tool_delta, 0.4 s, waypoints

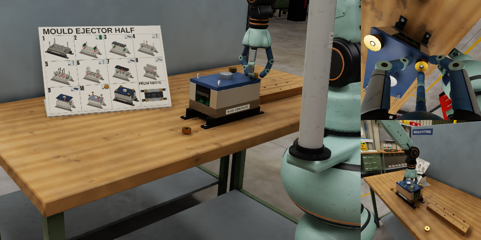R 255 332 1353, 0 100 0, 63 0 -78, 39, tips 0 -27 146, 24 14 147, -23 14 146. Base. Camera 1380, 1 35 94, 100 -4 0

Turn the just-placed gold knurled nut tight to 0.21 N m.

R502501500500500413501t500500500i499500500m499500501 B500500500
